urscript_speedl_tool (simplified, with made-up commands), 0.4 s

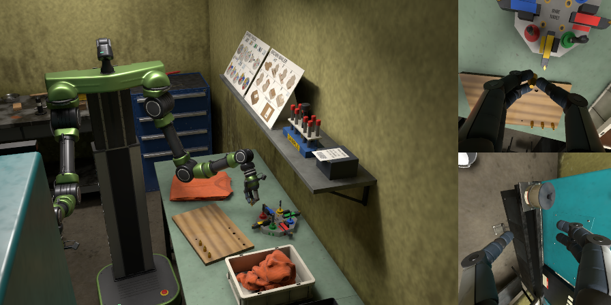R -635 1135 1208, 17 74 -65, 20 -67 -71, 70, tips 0 -44 146, 12 43 147, -12 43 147. L 97 1219 1841, 2 100 5, 48 3 -88, 3, tips 0 10 143, 12 -10 146, -12 -9 146. Base. Camera 1386, -1 46 89, 100 1 0

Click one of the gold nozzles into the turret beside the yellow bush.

right: speedl(in_tool([0.001, 0.000, 0.000, 0.00, 0.00, 0.00]), a=5)
right: rq_move(113)
right: set_thumb([0.000, 0.000, 0.000])
right: set_index([0.000, 0.000, 0.000])
right: set_middle([0.000, 0.000, 0.000])
left: speedl(in_tool([0.244, 0.045, 0.139, 0.11, 0.23, -0.49]), a=5)
left: rq_move(255)
left: set_thumb([0.000, 0.000, 0.000])
left: set_index([0.000, 0.000, 0.000])
left: set_middle([0.000, 0.000, 0.000])
set_base([0.000, 0.000, 0.000])
